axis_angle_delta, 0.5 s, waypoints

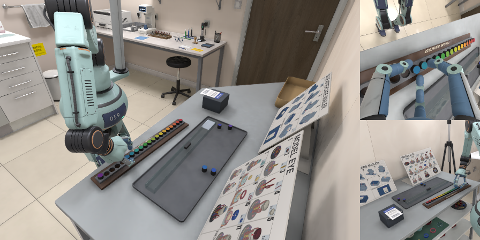R 337 -176 44, -13 59 -79, 77 57 30, 37, tips 0 -26 147, 23 13 147, -23 13 147. Base. Camera 798 -527 604, -44 69 -58, 84 55 2

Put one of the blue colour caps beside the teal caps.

position: 3.2 1.5 4.1; rotation: -0.33 -0.61 0.72 9.6; gripper: 3.6; thumb: 0.0 0.0 -0.1; index: 0.0 0.0 0.0; middle: 0.0 0.0 0.1
base: 0.0 0.0 0.0
